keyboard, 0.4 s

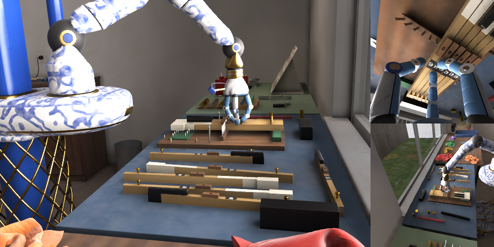R 172 303 1313, 4 100 -4, 23 3 97, 25, tips 0 -24 146, 15 11 145, -15 11 145. Base. Camera 1137, -1 23 97, 100 5 0

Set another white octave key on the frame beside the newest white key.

> r15 s1 z9 index 3 0 1 middle -2 0 0
